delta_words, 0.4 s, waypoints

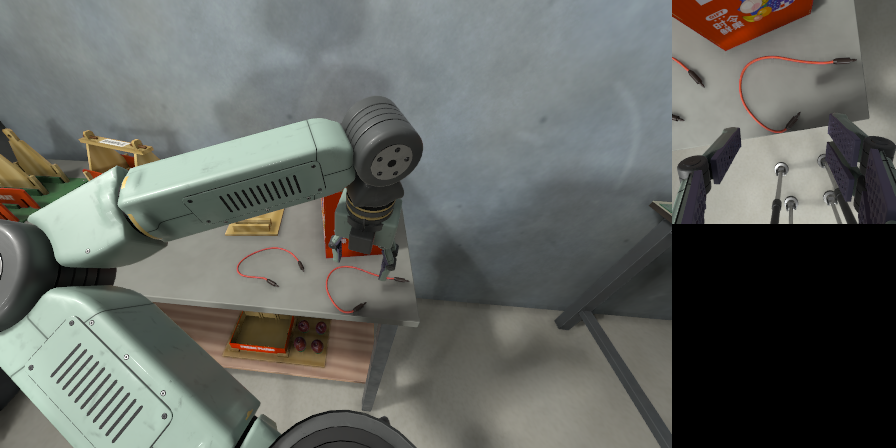R 45 348 306, 0 98 21, 96 6 -28, 74. Camera 497, 0 65 76, 100 0 0

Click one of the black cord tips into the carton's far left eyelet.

R left 125 down 62 away 72 ccw 23 tipright 5 close 36
